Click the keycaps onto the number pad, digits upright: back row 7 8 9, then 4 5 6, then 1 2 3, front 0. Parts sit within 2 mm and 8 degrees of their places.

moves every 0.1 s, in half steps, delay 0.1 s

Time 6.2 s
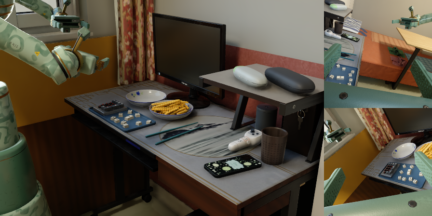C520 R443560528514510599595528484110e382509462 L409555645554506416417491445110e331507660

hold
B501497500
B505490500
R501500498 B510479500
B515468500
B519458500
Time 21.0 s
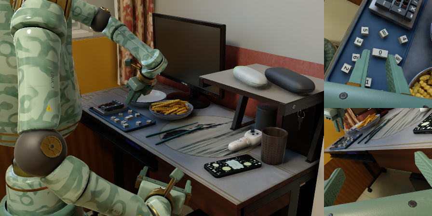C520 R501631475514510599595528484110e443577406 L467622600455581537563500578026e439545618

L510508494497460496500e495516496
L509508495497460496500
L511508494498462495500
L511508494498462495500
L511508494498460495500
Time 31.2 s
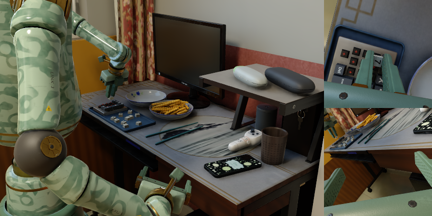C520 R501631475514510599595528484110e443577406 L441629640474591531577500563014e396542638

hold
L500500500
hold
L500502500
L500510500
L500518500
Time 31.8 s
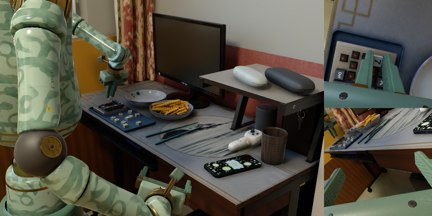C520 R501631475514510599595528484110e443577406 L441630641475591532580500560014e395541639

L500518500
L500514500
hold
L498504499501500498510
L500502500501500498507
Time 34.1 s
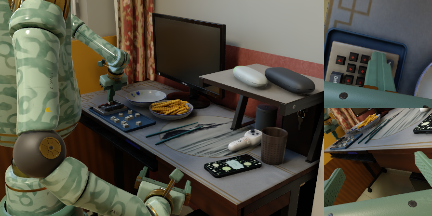C520 R501632475514509599595527484110e443577406 L441635641476591533580499560000e396544637

hold
hold
L497532501
L497534501
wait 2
L498510499497492501500
L498488499499484502526
R501498503 L502478492501474503500
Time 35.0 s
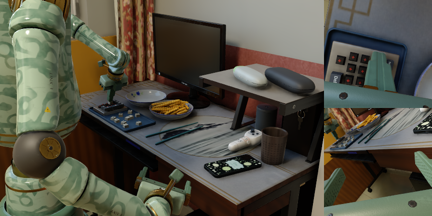C520 R501632475514509599595528484110e443578406 L441635641474591533579500562000e396544637

L505474480504466502500
L512482466505464504500
L518490462504462506500
L522498457504462506500
L522498453504464506500
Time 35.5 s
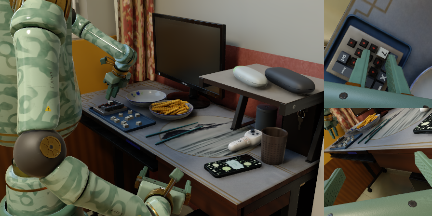C520 R501631475514510599595528484110e443577406 L443630635463589526558501581026e402545636

L524498449504464506500
L524500449504462506500
L525502452501462507500
L522504453501464507500
L521506455501464507500
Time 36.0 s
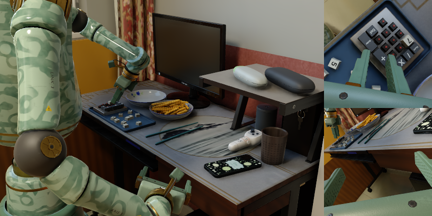C520 R501631475514510599595528484110e443577406 L449630623450586514528500596026e415548632

L519510460501464507500
L514512471500468504500
L509510482500476504500
L502504492499486502500
hold
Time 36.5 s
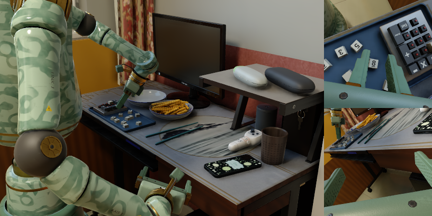C520 R501631475514510599595528484110e443577406 L453632614444583499499500600026e422551627

L500500500
hold
L500500500
L498502499
L500516500500502500500
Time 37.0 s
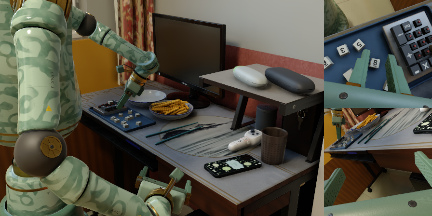C520 R501631475514510599595528484110e443577406 L454633614444583498496500600026e423551627

L500530500
L502532501
L500524500
L500514500
L500508500
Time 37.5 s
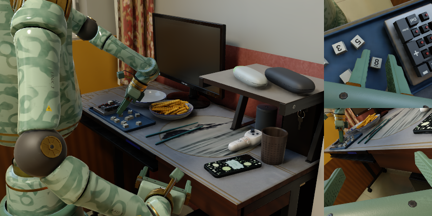C520 R501631475514510599595528484110e443577406 L454639614443582498497501600026e424554624

hold
hold
L498498499500500500474
hold
L500500500
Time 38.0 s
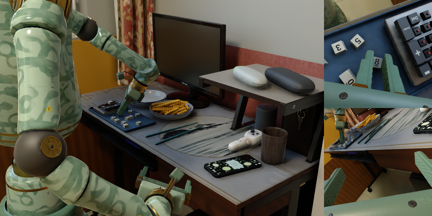C520 R501631475514510599595528484110e443577406 L454639614444583498497501600015e424555624

hold
hold
hold
L500482500500508500500
L499464502500518500500
L498452504500530500500
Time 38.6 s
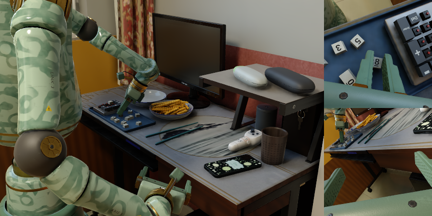C520 R501632475514510599595528484110e443577406 L454638614444583499499500600015e424554624

L497452505499536502500
L498462510499540502500
L494478513499540502500
L493490514502540501500
L492496516502540501500
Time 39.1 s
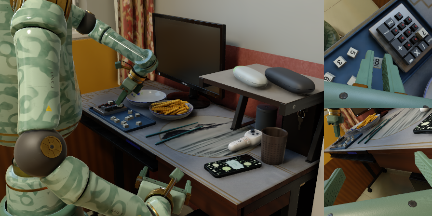C520 R501632475514510599595528484110e443577406 L453628616446583517531501595015e422549628

L494498517500540500500
L494500517500540500500
L495500515500540500500
L493500514500542500500
L493500514500542500500
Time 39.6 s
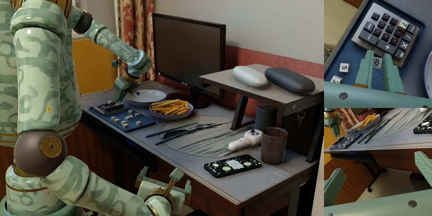C520 R501631475514510599595528484110e443577406 L452628620456582535563501578015e419549630

L495500515500540500500
L495498515500540500500
L495498515500540500500
L495500515502540501500
L495500515500540500500
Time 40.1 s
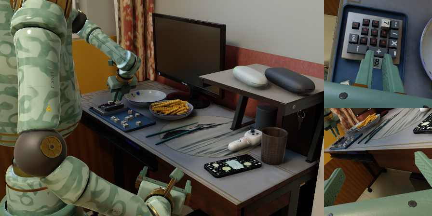C520 R501632475514510599595528484110e443577406 L450628624472583549587501550015e412549632

L495500515500540500500
L493500514500540500500e469486514
L493500514500540500500e470484512
L495498515500540500500e467484513
L496500514500542500500
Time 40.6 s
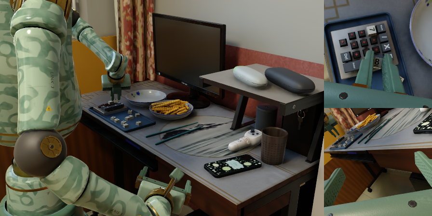C520 R501631475514510599595528484110e443577406 L449628628491582556599501515015e404546635

L496500514500542500500
L496498514500540500500
L496498514501540498500
L496500514501540498500
L494500513500540500500
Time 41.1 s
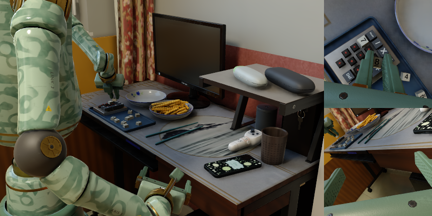C520 R501631475514510599595528484110e443577406 L448628631512582556598501479015e395542638

L494500513500540500500
L497498512498542499500
L495500511498542499500
L494500513500540500500
L495504511500540500500
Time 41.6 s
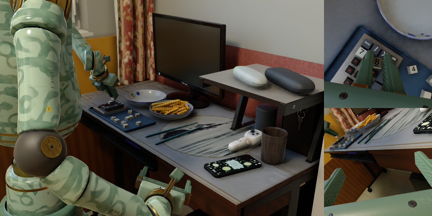C520 R501631475514510599595528484110e443577406 L447628634531582547583500445015e384536640

L498506510500540500500
L497506505500534500500
L496506503500526500500
L497502501500514500500
L500500500500506500500
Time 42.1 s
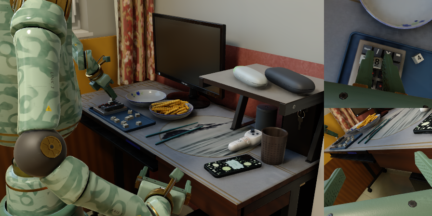C520 R501631475514510599595528484110e443577406 L446630637544582535562500421015e378531640

hold
hold
L500510500
L500520500497498501500
L500520500
